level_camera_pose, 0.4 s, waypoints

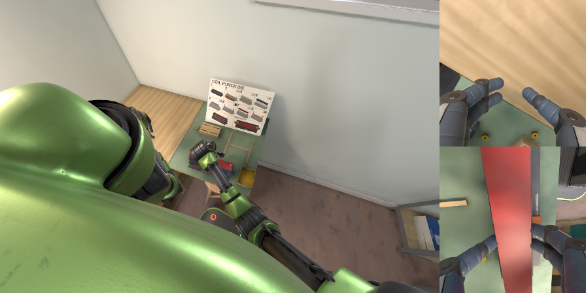R -53 779 359, 0 100 -2, -34 -2 -94, 39, tips 0 -27 144, 12 30 147, -12 30 147. L -405 715 498, 0 100 0, -17 0 99, 25, tips 0 22 146, 12 -20 146, -12 -21 147. Base. Head 30 60. Camera 872, 0 87 50, 100 0 0
R487695340500600498466498406039t500500500i500500500m500500500 L399679375500600500483500599025t500500500i500500500m500500500 B500500500 E500500

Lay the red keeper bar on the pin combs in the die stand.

R487696340500600498466498406025t500527489i500474491m500474492 L399679374500600500483500599025
